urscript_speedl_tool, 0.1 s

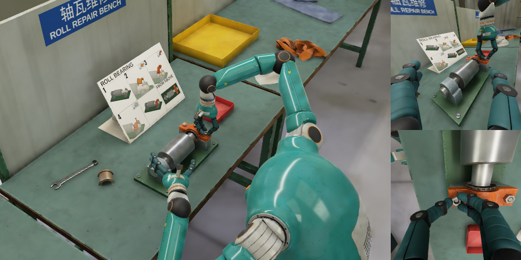R 63 1147 1352, 0 100 0, -85 0 53, 8, tips 0 -14 146, 12 10 146, -12 11 146. L -62 1063 1089, -12 7 99, 97 23 11, 126, tips 0 75 145, 12 -74 147, -12 -74 147. Base. Camera 1258, 1 65 76, 100 -2 0

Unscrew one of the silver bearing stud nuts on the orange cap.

speedl(in_tool([-0.004, 0.014, -0.090, 0.04, 0.03, 0.58]), a=5) # right
rq_move(240) # right
set_thumb([0.000, -0.031, 0.010]) # right
set_index([0.000, 0.021, 0.010]) # right
set_middle([0.000, 0.020, 0.010]) # right
speedl(in_tool([0.000, 0.000, 0.000, 0.00, 0.00, 0.00]), a=5) # left
rq_move(0) # left
set_thumb([0.000, 0.000, 0.000]) # left
set_index([0.000, 0.000, 0.000]) # left
set_middle([0.000, 0.000, 0.000]) # left
set_base([0.000, 0.000, 0.00])
